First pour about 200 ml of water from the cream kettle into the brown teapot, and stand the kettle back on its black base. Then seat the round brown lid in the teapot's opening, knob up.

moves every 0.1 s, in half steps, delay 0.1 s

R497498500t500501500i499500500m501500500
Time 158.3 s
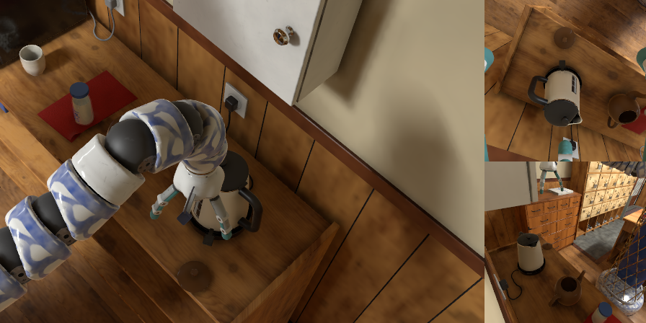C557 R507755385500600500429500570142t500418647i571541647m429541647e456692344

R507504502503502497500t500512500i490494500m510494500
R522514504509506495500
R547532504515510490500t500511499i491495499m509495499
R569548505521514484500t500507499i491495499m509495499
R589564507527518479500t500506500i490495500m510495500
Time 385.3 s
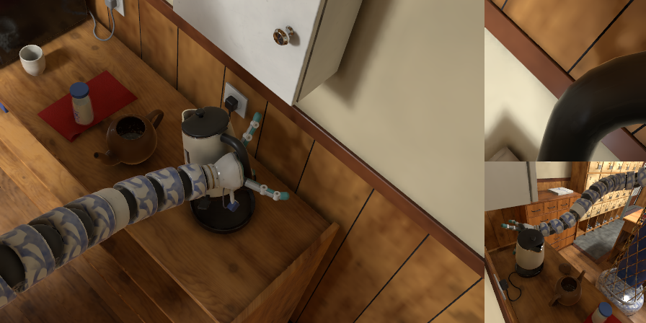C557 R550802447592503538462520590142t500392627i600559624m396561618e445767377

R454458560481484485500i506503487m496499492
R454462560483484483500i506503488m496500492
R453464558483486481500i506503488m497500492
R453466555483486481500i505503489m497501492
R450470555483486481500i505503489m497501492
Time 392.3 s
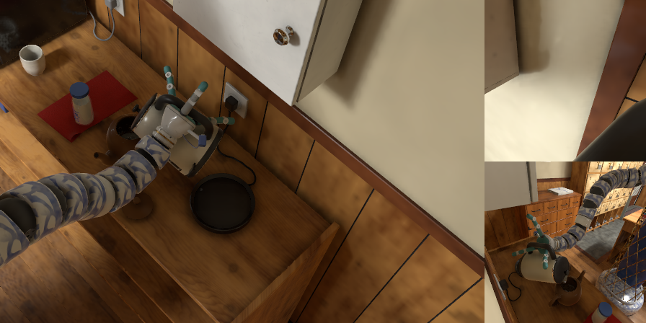C557 R510784484558456568499584555142t500392627i605560618m395560618e441769395

Ri503501492m498501492
Ri503501492m498501492
Ri503501492m498501492
Ri503501492m498501492
Ri503501492m498501492
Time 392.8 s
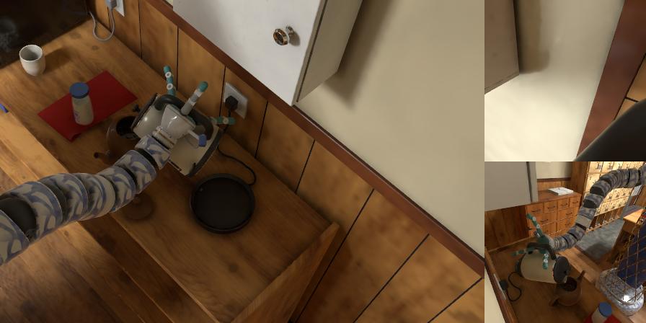C557 R510784484558456568499584555142t500392627i605560618m396560618e441769395

Ri503501492m497501492
Ri503501492m497501492
Ri503501492m497501492
Ri503501492m498501492
R496492501496500501500i503501493m498501493
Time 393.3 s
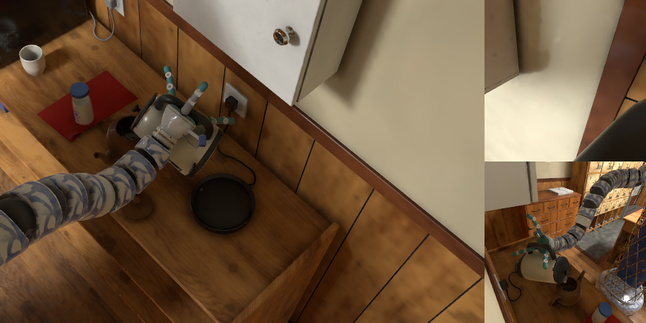C557 R510784484558456568499584555142t500392627i605560618m395560618e441769395

R492490500i503501493m498501493
R487488498494500500500i503501493m498501493
R485486498493500498500i503501492m498501492
R483484496492500497500i503501493m498501493
R483484496i503501493m498501493
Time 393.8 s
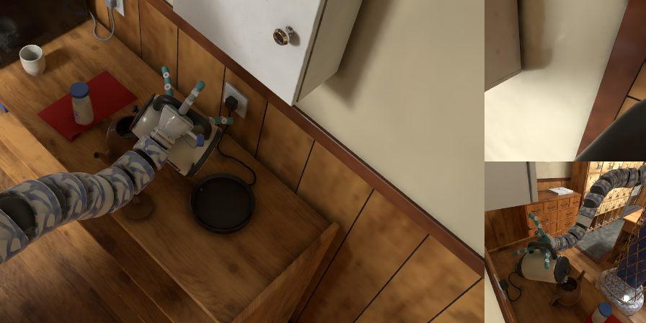C557 R508783483557455569501584554142t500392627i605560618m395560618e441768394

R482482498493500495500i503501493m498501493
R480482499i503501493m497501493
R483482499495500497500i503501493m497501493
R484484501495500497500i503501493m497501493
R486486502492500497500i503501493m498501493
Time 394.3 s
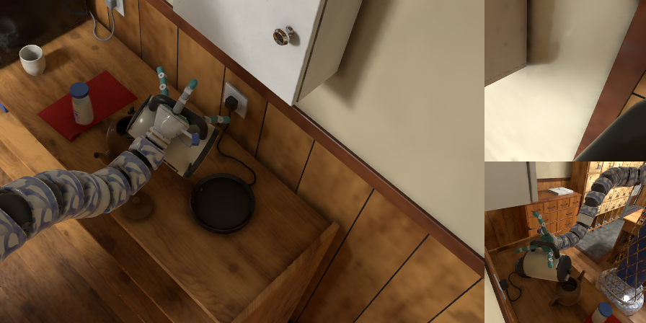C557 R505781483555454569504585553142t500392627i605560618m395560618e439765394

R487488504492500497500i503501493m498501493
R488488505i503501493m498501493
R491488505493500498500i503501493m498501493
R493488504i503501493m498501493
R494488502i503501493m498501493
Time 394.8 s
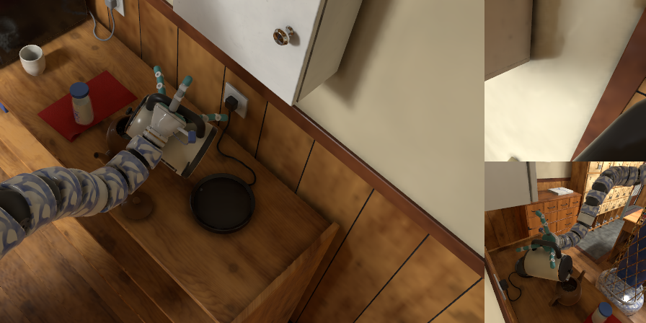C557 R503780483554454570507586551142t500392627i605560618m395560618e438764395

R494490502494500500500i503501493m498501493
Ri503501493m498501493
Ri503501493m498501493
R499492501i503501493m498501493
Ri503501493m498501493
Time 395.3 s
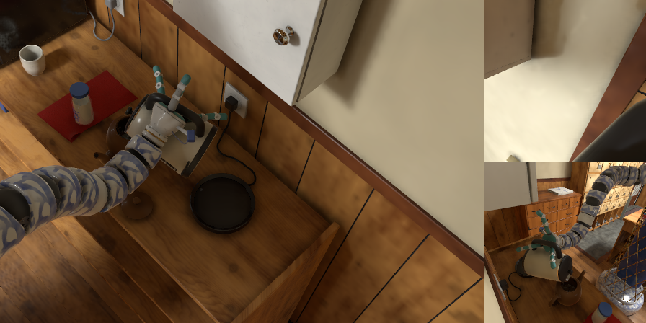C557 R502780483554453570508586551142t500392627i605560618m395560618e438764395

Ri503501493m498501493
Ri503501493m498501493
Ri503501493m498501493
Ri503501493m498501493
Ri503501493m498501493
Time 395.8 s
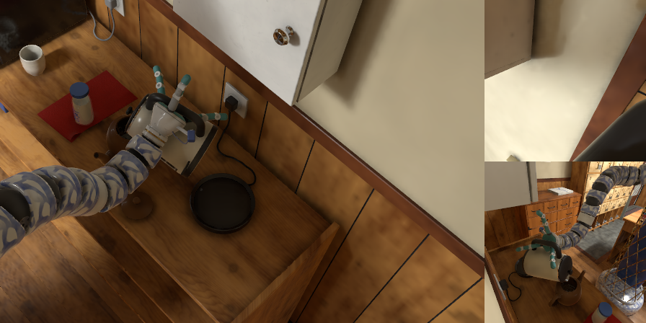C557 R502780483554453570508586551142t500392627i605560618m395560618e438764395

Ri503501493m498501493
Ri503501493m498501493
R497490503i503501493m498501493
R496490504494500500500i503501493m498501493
R493488504i503501493m498501493
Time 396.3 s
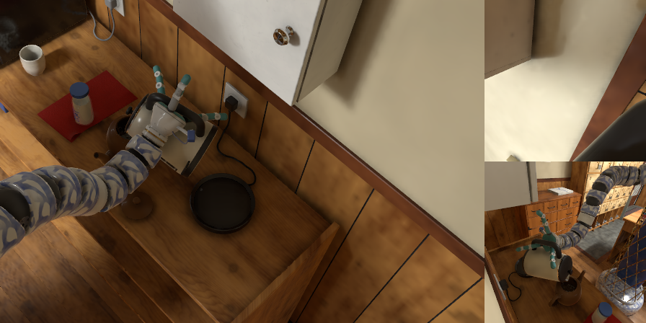C557 R502779484553453570508586551142t500392627i605560618m395560618e438764395

R493490504493500498500i503501493m498501493
R491488505i503500493m498501493
Ri503500493m498501493
R491488505494498500500i503501493m498501493
R493490504493500498500i502501493m498501493
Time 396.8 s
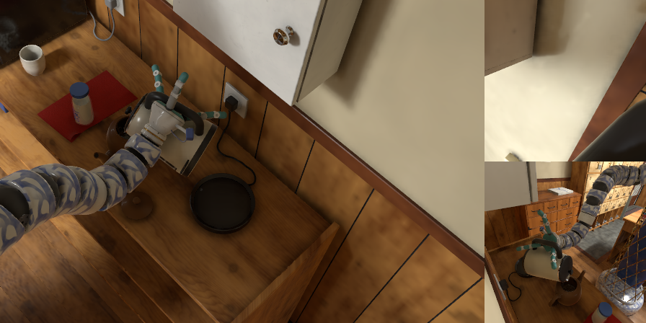C557 R501779484553453571509586550142t500392627i605560618m395560618e438763396

R493488504i502501493m498501493
R493488504493500498500i502501493m498501493
R491488505i502501493m498501493
R491490505493500498500i502501493m498501493
R491490505i503501493m498501493
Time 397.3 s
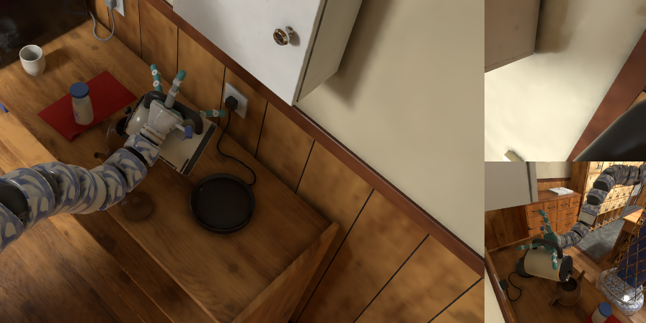C557 R500778485552453572511587549142t500392627i604561618m395560618e437762396

R493488504i503500493m498501493
R494488502494500500500i503500493m498501493
Ri503500493m498501493
R497492503i502501493m498501493
Ri502501493m498501493
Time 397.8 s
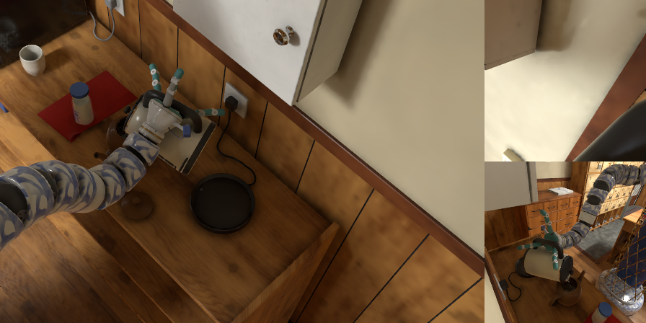C557 R499778485551453572512587548142t500392627i605560618m395560618e437762397

Ri502501493m498501493
Ri503500493m498501493
Ri503500493m498501493
Ri503500493m498501493
Ri502501493m498501493
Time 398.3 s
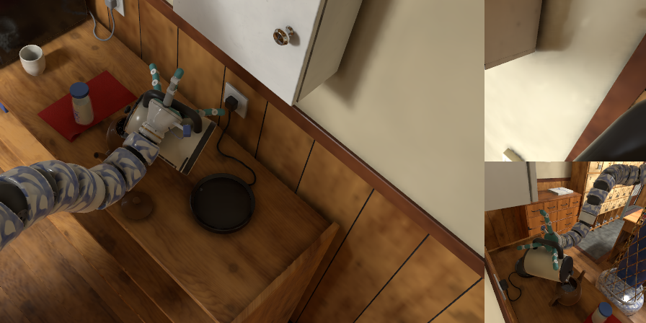C557 R499778485551453572512587548142t500392627i605560618m395560618e437762397

R496492501i502501493m498501493
R494490502494500500500i502501493m498501493
R493490504i502501493m498501493
R493488504493500498500i502501493m498501493
R493488504i502501493m498501493
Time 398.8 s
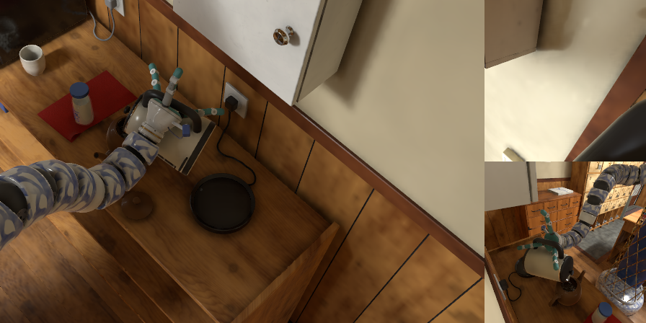C557 R499777485551453572513587548142t500392627i604561618m395560618e437761397

R493488504493500498500i503500493m498501493
R493490504495500497500i503500493m498501493
R493490504i503500493m498501493
R494490505493500498500i503500493m498501493
R491488505493500498500i502500493m498501493
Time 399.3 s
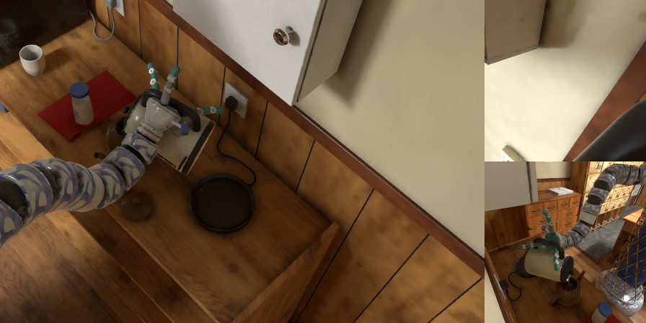C557 R498777486550452572515587547142t500392627i605560618m395560618e436761398

Ri502501493m498501493
R493488504493500498500i502501493m498501493
Ri502501493m498501493
Ri502500493m498501493
Ri502500493m498501493
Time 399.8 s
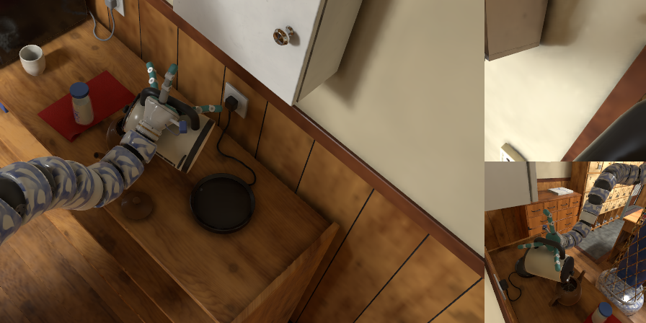C557 R497776486549452573516587546142t500392627i605560618m395560618e436760398

Ri502500493m498501493
Ri502500493m498501493
Ri502501493m498501493
Ri502501493m498501493
Ri502501493m498501493
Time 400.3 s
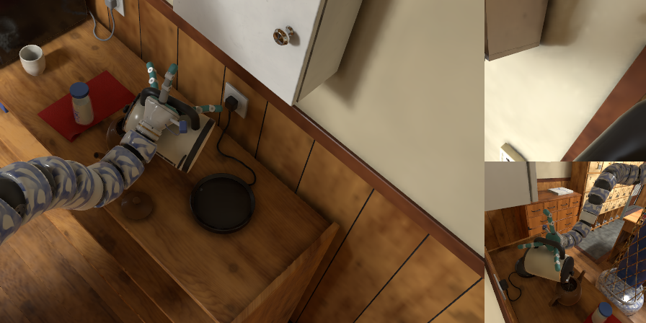C557 R497776486549452573516587546142t500392627i604561618m395560618e436760398

Ri503500493m498501493
Ri503500493m498501493
Ri503500493m498501493
Ri502500493m498501493
Ri502501493m498501493
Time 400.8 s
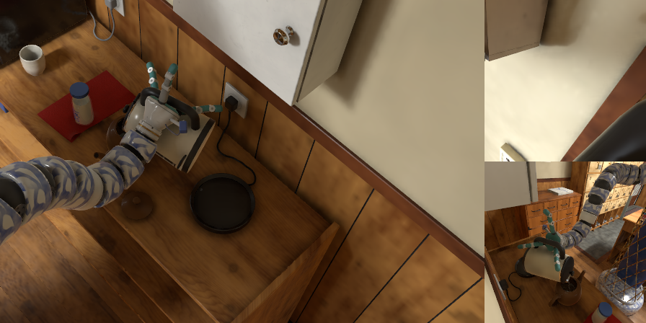C557 R497776486549452573516587546142t500392627i605560618m395560618e436760398

Ri502501493m498501493
Ri502501493m498501493
Ri502500493m498501493
Ri502500493m498501493
Ri502500493m498501493
